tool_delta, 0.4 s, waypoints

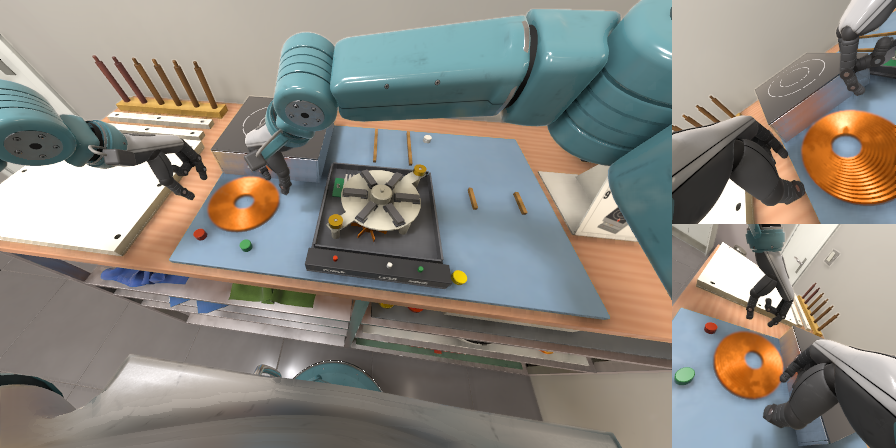R -117 306 315, -1 100 -2, -72 0 70, 24, tips 15 20 125, 15 74 125, 7 44 74. L -289 331 332, 17 98 -2, -14 0 -99, 25, tips 15 -19 125, 15 -74 125, 6 -44 74. Base. Camera 391, 0 82 57, 100 0 0

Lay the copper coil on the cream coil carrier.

R501496512497509550499t500500500i500500500m500500500 L500500500500500500501t500500500i500500500m500500499 B500500500
